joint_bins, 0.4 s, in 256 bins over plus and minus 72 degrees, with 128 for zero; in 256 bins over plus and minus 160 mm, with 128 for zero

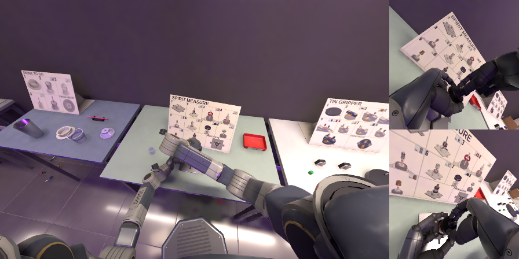R joints -7 33 -47 82 -13 -114 98, 465 -48 119, 0 0 -100, 58 -82 0, 25, tips 15 24 124, 24 63 125, 7 64 125, -10 40 66, -22 39 60. L joints 26 4 -39 62 119 -48 -36, 465 -44 96, -1 -100 0, -100 1 0, 28, tips 16 -17 125, 16 -74 125, 7 -45 62, -10 -43 56, -22 -42 50. Torso joints 723. Base. Head -9 50. Camera 109 -12 731, 64 -10 -76, -15 -99 0

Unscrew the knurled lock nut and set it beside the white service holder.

156 116 109 150 128 155 82 18 129 137 126 127 125 127 128 123 127 128 128 126 129 129 126 128 128 128 128 128 128 128 34 128 128 128 128 128 128 128 128 128 128 128 128 128 128 128 127 128 128 128 128 128
